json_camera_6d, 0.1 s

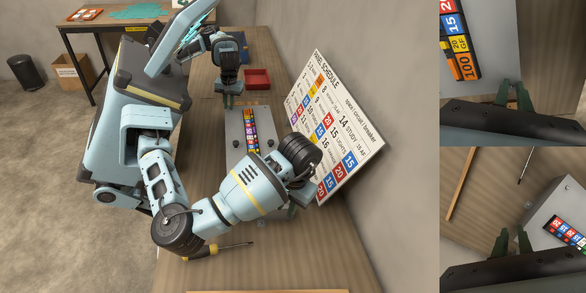R 177 165 681, 4 73 68, -74 -44 51, 20. L 39 -177 1115, 1 73 69, -95 -21 24, 17. Base. Camera 1565, -2 -73 -68
{"right": {"position": [0.177, 0.165, 0.681], "rotation": [-0.674, 0.524, -0.520, -0.737, -0.441, 0.512], "gripper": 0.020}, "left": {"position": [0.039, -0.177, 1.115], "rotation": [-0.321, 0.655, -0.683, -0.947, -0.211, 0.243], "gripper": 0.017}, "base": [0.000, 0.000, 0.000]}

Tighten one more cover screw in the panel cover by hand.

{"right": {"position": [0.178, 0.165, 0.681], "rotation": [-0.674, 0.524, -0.521, -0.737, -0.441, 0.511], "gripper": 0.020}, "left": {"position": [0.043, -0.177, 1.121], "rotation": [0.187, 0.681, -0.708, -0.982, 0.141, -0.123], "gripper": 0.018}, "base": [0.000, 0.000, 0.000]}
